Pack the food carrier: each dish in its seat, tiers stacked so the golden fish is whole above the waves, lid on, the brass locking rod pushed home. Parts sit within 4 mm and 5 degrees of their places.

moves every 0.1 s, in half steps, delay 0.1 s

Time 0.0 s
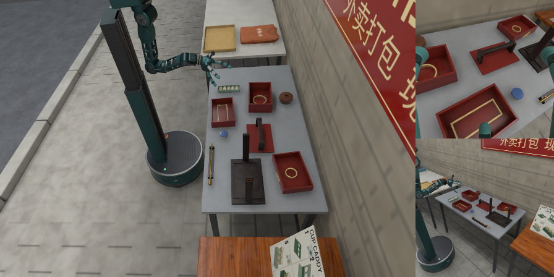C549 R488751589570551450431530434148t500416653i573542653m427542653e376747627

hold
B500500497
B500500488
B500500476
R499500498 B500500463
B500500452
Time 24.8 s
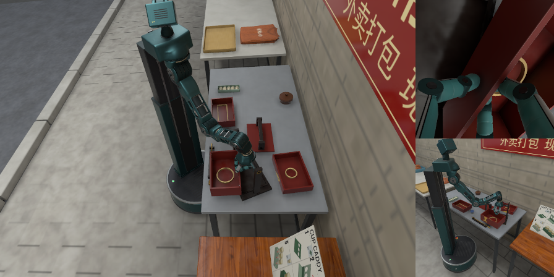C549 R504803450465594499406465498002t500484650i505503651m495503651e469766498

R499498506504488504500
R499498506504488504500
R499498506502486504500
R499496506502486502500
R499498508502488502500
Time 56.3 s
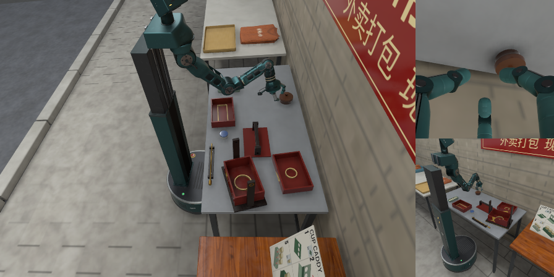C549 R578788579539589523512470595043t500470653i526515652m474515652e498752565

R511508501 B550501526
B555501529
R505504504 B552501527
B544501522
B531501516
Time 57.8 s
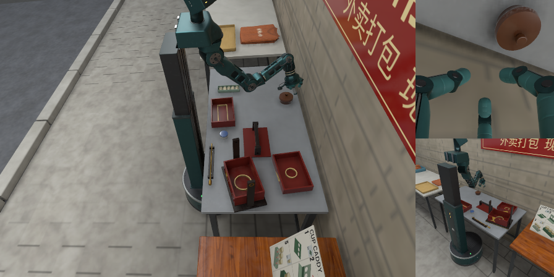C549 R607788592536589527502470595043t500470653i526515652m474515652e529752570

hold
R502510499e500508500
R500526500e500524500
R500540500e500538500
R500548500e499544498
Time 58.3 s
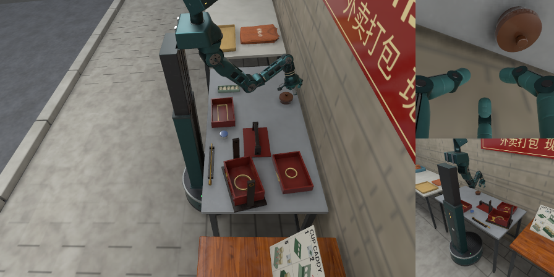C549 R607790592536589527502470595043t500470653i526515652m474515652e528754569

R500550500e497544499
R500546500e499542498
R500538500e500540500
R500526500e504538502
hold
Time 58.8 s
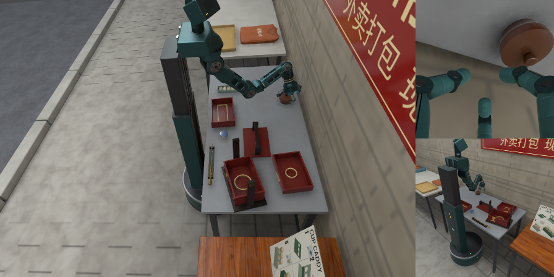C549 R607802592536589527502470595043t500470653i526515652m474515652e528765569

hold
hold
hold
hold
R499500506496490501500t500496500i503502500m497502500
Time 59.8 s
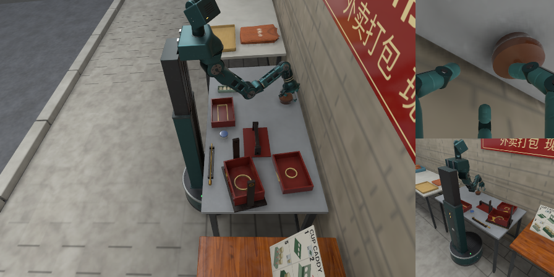C549 R606805597528592527477480595075t500453653i539523653m461523652e528768571

R493502536478442503500t500483500i515509500m485509500
R491504537478442503500
R493502536479444504500
R492502534479444504500
R494502530482448505500
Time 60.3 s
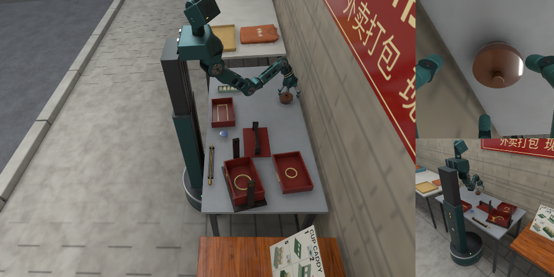C549 R604805606513598518431496573114t500434653i556533653m444533653e528766577

R493504529483452504500
R495502525486458504500
R494504521486464504500
R495504518488468503500
R496502515491472504500
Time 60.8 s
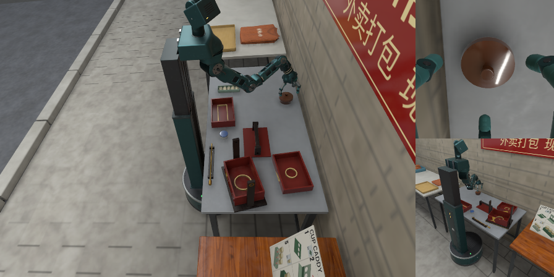C549 R601806612503600506408500540115t500434653i557533653m443533652e529763581

R497502514491478504500
R498502511492484503500
R499502506497490502500
hold
hold
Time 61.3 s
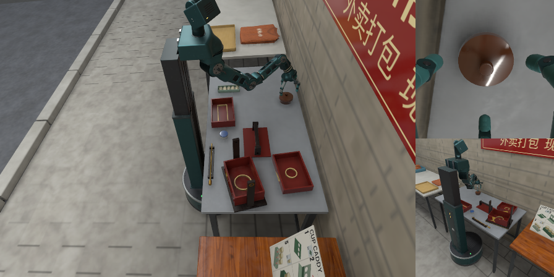C549 R601807615500600500403500524115t500434653i557533653m443533652e530761584

hold
R501514490t500506500i496498500m504498500
R502530484501502497500
R501542487
R500546493t500508500i489494500m511494500
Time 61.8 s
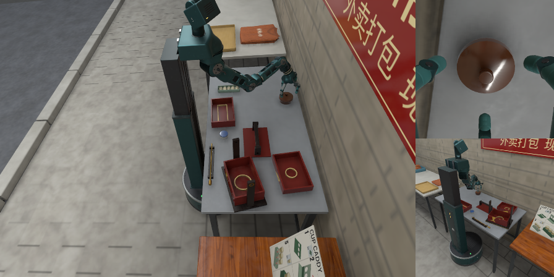C549 R601811613501600500403501525107t500439653i554531653m446531652e529762582

R501542497t500498500i499499500m501499500
R500536500t500502500i493496500m507496500
R500530500t500497500i504502500m496502500
R500522500
R500512500i505503500
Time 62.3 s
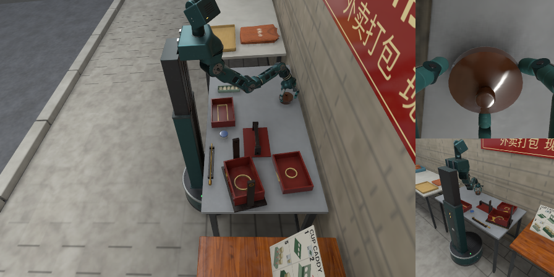C549 R601821612501600500403501525099t500440653i549528653m451528653e528764581

Ri502501500
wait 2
Rt500506500i496498500m504498500
hold
Rm504498500
Ri496498500m504498500
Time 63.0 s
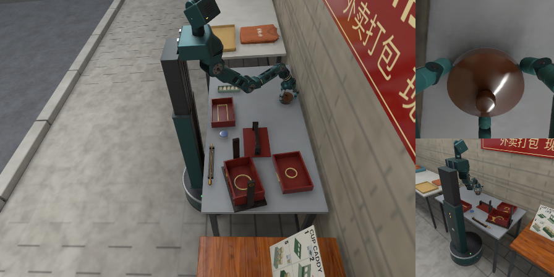C549 R601822613501600500403501525096t500445653i550529653m451528653e528764581

Rt500496500i500500499m504498500
Rt500503500i491495500m509495500
Rt500519497i473484495m527484495
Rt500535492i457475486m543475485
Rt500536491i453473482m546473481
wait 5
R502500499
hold
hold
R501482497
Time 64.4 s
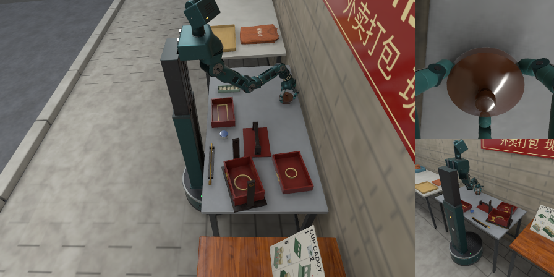C549 R601822613501600500403501525090t500447652i547527652m454526652e528764581

R501466497
R503454501
R500456500
R498470501
hold
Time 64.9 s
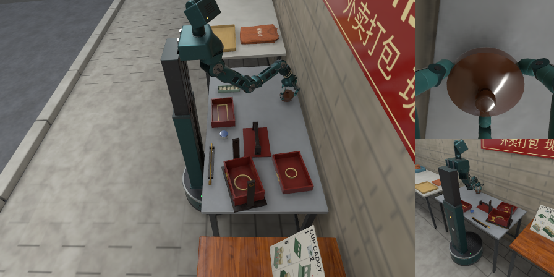C549 R602814612501600500403501525090t500447652i547527652m454526652e528763581

R500496500
hold
hold
R500488500i453474482m546475481e502492499
R500476500i453474482m546475481e500480500
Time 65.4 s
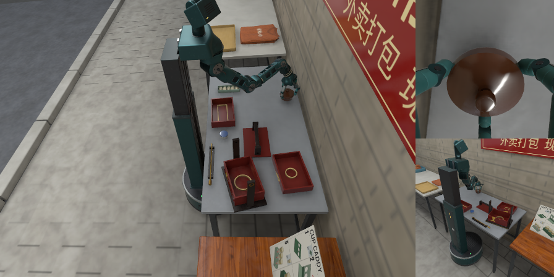C549 R602813612501600500403501525090t500447652i547527652m454526652e529763581

R500464500i453474482m546475481e500466500
R497454499i453474482m546475481e500458500
R497444499i453474482m546475481e501454502
R500444500i453475482m546475481e503454501
R500452500i453475482m546475481e503456501
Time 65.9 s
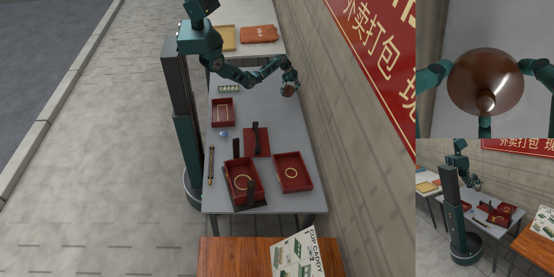C549 R601803612501600500403501525090t500447652i547527652m454526652e529755581

R499456498i453475482m546475481e500458500
R500454500i453475482m546475481e500458500
R500456500i453475482m546476481e500458500
R500456500i453475481m546476481e500458500
R499458498i453475481m546476481e500458500
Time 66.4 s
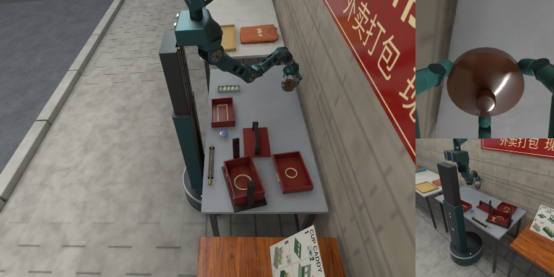C549 R602792612501600500403501525090t500447652i547527652m454526652e529743581

R499456498i453475481m546476481e500458500
R497454499i453475482m547476481e500458500
R498456501i453475482m547476481e500458500
R500466500i453475482m547476481e500458500
R500478500i453475482m547476481e500470500
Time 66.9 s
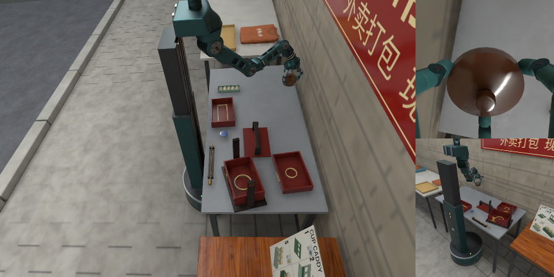C549 R601780612501600500403501525090t500447652i547527652m454526652e529732581

Ri453475482m547476481
Ri453475482m547476481
Ri453475481m547476481
Ri453475481m547476481
Ri453475482m547476481
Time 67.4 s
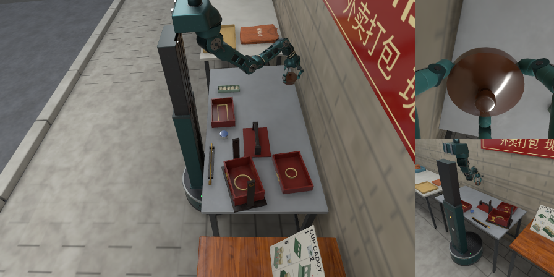C549 R602778612501600500403501525090t500447652i547527652m454526652e529728581

Ri453475482m547476481 B499500502
Ri452476482m547476481 B494500509
Ri452476482m547477481 B487500521
R494494502i452476482m547477481 B480499533
Ri452476481m547477481 B474499543
R490494503i452476481m547477481 B468499551
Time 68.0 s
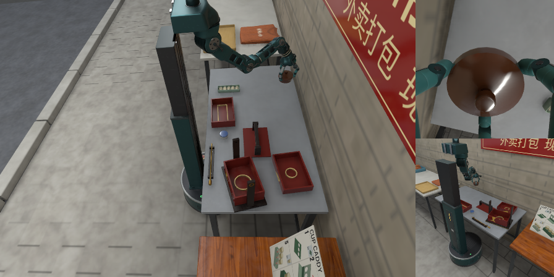C549 R594779621500600500402500519090t500447652i547527652m454526652e522728586

R494494501i452476482m547477481 B463498560
R497494499500498500500i452476482m547477481 B458497569
R497494499i452476482m547477481 B455497573
Ri452476482m547477481 B454497575
Ri452476482m547477481 B453497578
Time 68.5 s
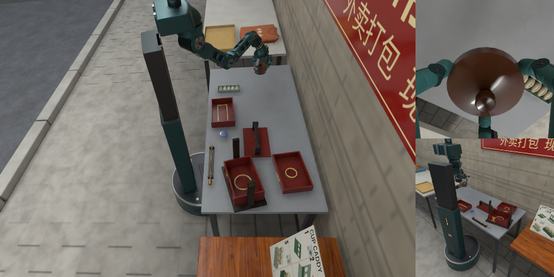C549 R557778646500600500400500498090t500447652i547527652m454526652e491728598

Ri452476482m547477481 B452496580
R500496498i452476482m547477481 B453497577
Ri452476482m547477481 B455497573
Ri452476482m547477481 B459497567
Ri452476482m547477481 B463497562
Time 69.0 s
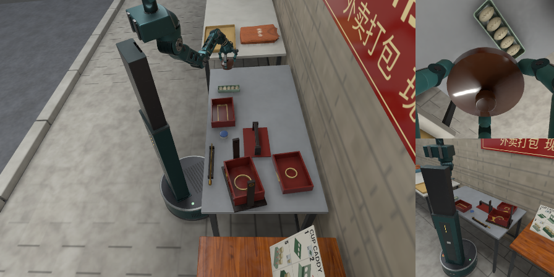C549 R495778669501600500406501467090t500447652i547527652m454526652e451728603

Ri452476482m547477481 B469498551
R506498499i452476482m547477481 B475499541
Ri452476482m547478481 B481499531
Ri452476482m547478481 B487499521
Ri452476482m548478481
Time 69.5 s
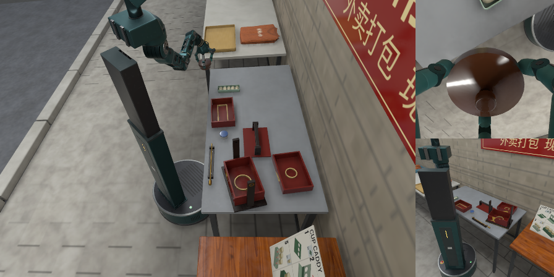C549 R457778673501600500413501450090t500447652i547527652m454526652e426728600

R504498499i452476482m548478481 B499499497
Ri452476482m548478481 B501499487
Ri452476482m548478481 B500499475
R502496498500502500500i452476482m548478481 B500499463
Ri452476482m548478481 B500499452
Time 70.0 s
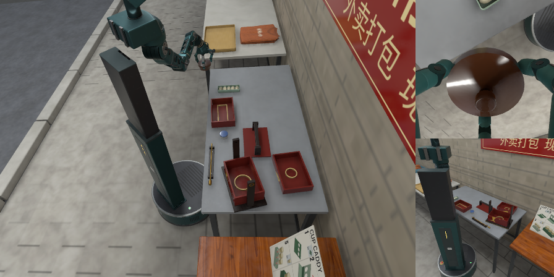C549 R460778671500600500412500453090t500447652i547527652m454526652e427729598

R500494496i452477481m548478481 B500499443
Ri452477481m548478481 B500499436
R504498498t500534492i452477481m548478481 B500499429
Ri452477481m548478481 B500499425
Ri452477481m548478481 B500499421
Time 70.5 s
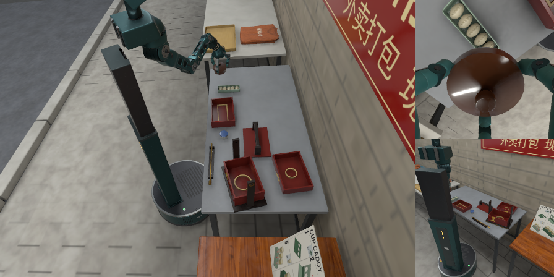C549 R490778653501600500404501474090t500447652i547527652m454526652e442728590

Ri452477481m548478481 B499499420
Ri452477481m548478481 B499499421
Ri452477481m548478481 B499499423
Ri451477481m548478481 B499499428
Ri451477481m548478481 B499499434
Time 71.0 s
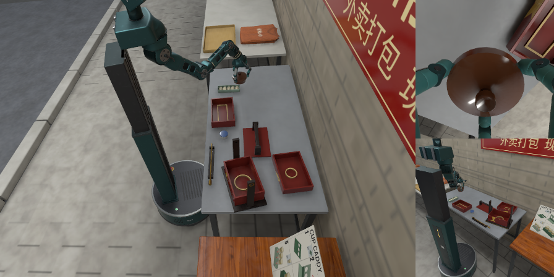C549 R520778624500600500400500500090t500447652i547527652m454526652e458728574

Ri451477481m548478481 B500499440
Ri451477481m548478481 B500499449
R498496501i451477481m548478481 B499499460
Ri451477481m548478481 B499499471
Ri451477481m548478481 B499499482
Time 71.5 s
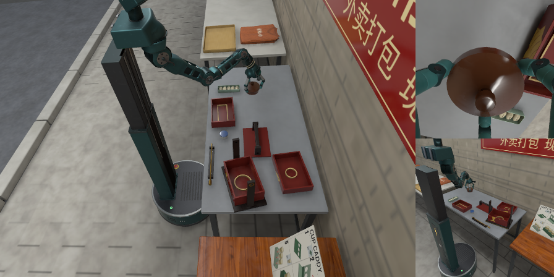C549 R539778592500600500403500523090t500447652i547527652m454526652e466728560

R497496502i451477481m548478481
R498498504i451477481m548478481
Ri451477481m548478481
R500496500i451477481m548478481
Rt500533492i451477481m548478481
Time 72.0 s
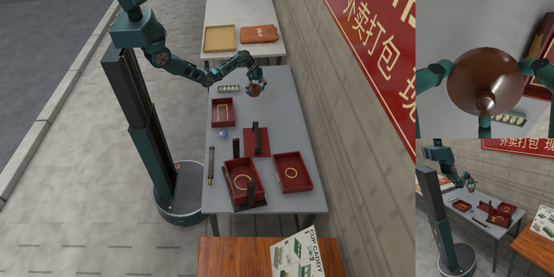C549 R540778588501600500404501526090t500447652i547527652m454526652e467728558

Ri451477481m548478481
Ri451477481m548478481
Ri451477481m548478481
Ri451477481m548478481
Ri451477481m548478481
R498496494i451477481m548478481 B500500500
R498498472500506500500i451477481m548478481
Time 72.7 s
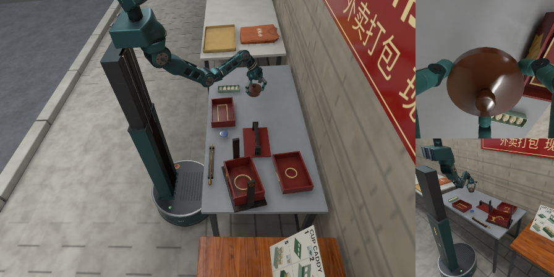C549 R540778588501600500404501526090t500447652i547527652m454526652e467728558

R497498446500512500500i451477481m548478481
R497498420500518500500i451477481m548478481
R497498403500520500500i451477480m548478480
R496500391500522500500i451477480m549478480
R496498387500522500500i451477481m549478481
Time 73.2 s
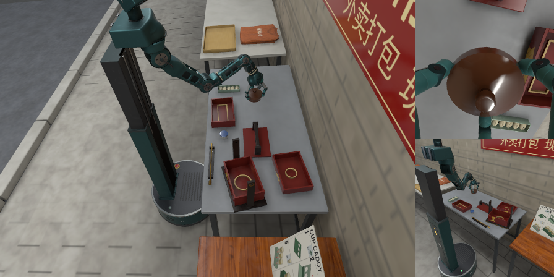C549 R540778576501600500407501536090t500447652i547527652m454526652e464733551

R496498387500522500500i451477481m549478481
R497498389498522501500i451477481m549478481
R497498389498522501500i451477480m549478480
R498500387500522500500i451477480m549478480
R497502386500522500500i451477480m549479480
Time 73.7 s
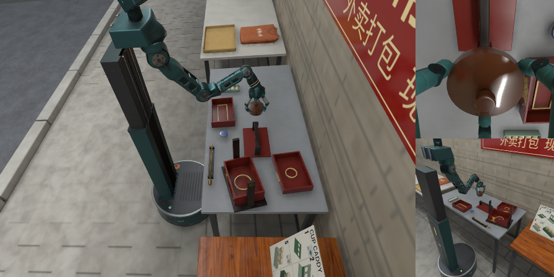C549 R539779543500600500417500556090t500447652i547527652m455526652e462739538

R498500387498522501500i451477480m549479480
R498500387497522499500i451477480m549479480
R498502387499520498500i451477480m549479480
R498504387500520500500i451477480m549479480
R501504388500520500500i450477480m549479480
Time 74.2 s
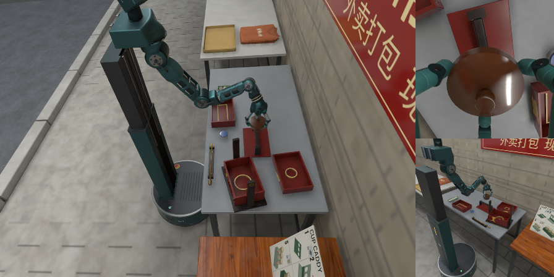C549 R538780512501600500430500571090t500447652i547527652m455526652e461740526

R500504389497520499500i450477480m549479480
R497508389498520501500i450477480m549479480
R495508390500522500500i450477480m549479480
R488508390500522500500i450477480m549479480
R476510393499522498500t500532493i450477480m549479480
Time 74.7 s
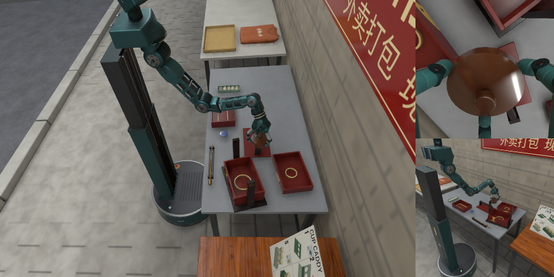C549 R537783482500600501445499583090t500447652i547527652m455526652e465736514

R462514398499522498500i450477480m549479480
R447514408497522499500i450477480m549479480
R437514417497524499500i450477480m549479480
R434516428499522498500i450477480m549479480
R436514437500520500500i450477480m549479480
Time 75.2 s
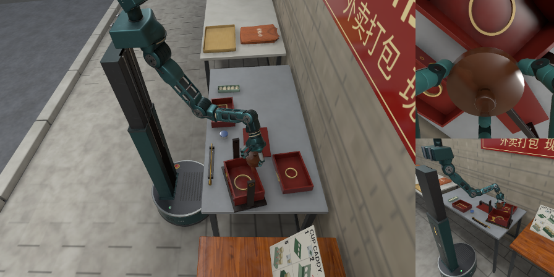C549 R528787458500600500461500592090t500447652i547527652m455526652e461736503

R442512447498518501500i450477480m549479480
R454508457498516501500i450477480m549479480
R463508467500512500500i450477480m549479480
R471506476500508500500i450477480m549479480
R484502487498504501500i450477480m549479480
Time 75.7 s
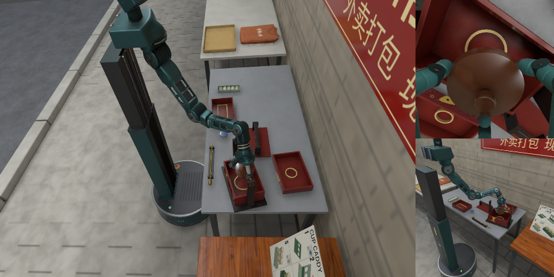C549 R512791442501600500479500598090t500447652i547527652m455526652e455738498

R495496496498502501500i450477480m549479480
Ri450477480m549479480
Ri450477480m549479480
Ri450477480m549479480
Ri450477480m549479480
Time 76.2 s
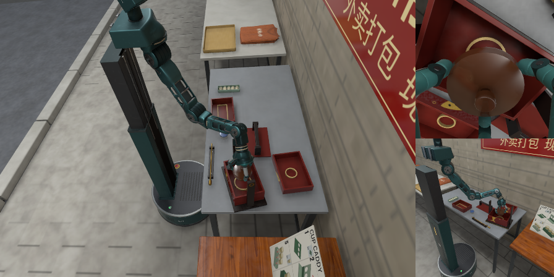C549 R510791440500600500481500598090t500447652i547527652m455526652e454738498

R498496501i450477480m549479480
Ri450477480m549479480
Ri450477480m549479480
Ri450477480m549479480
Ri450477480m549479480
R498498501i450477480m549479480
R501508504i450477480m549479480
R504526507501500497500i450477480m549479480
R504544507i450477480m549479480
R504556507i450477480m549479480
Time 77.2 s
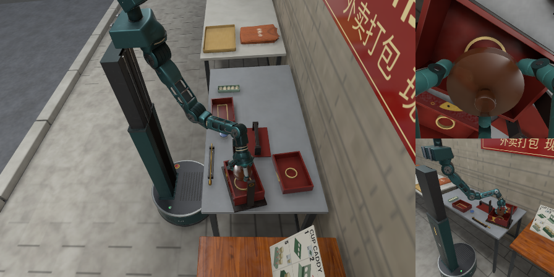C549 R510793441500600500481500598090t500447652i547527652m455526652e454738498

R503554505499498498500i450477480m549479480
R501546502i450477480m549479480
R500536500i450477480m550479480
R500526500i450477480m550479480
R500516500i449477480m550479480
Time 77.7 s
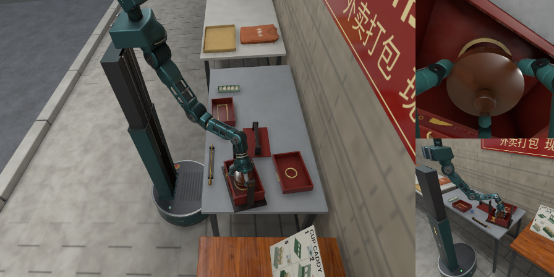C549 R511808442502600500480500598090t500447652i547527652m455526652e455738498

R498506501i449477480m550479480
Ri449477480m550479480
Ri449477480m550479480
Ri449477480m550479480
R500500500i449477480m550479480
R499504498501500502500i449477480m550479480
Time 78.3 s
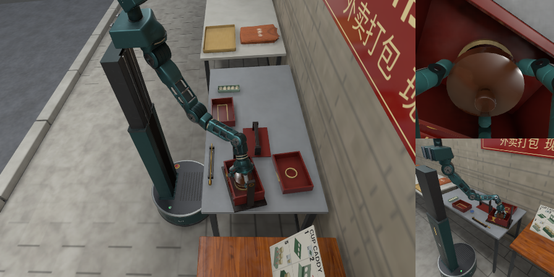C549 R511811442502600500480501598090t500447652i547527652m455526652e455738498

R499508498t500531493i449477479m550479479
R499508498i449477479m550479479
R500508500i449477480m550479480
R500506500i449477480m550479480
R498508501i449477480m550479480
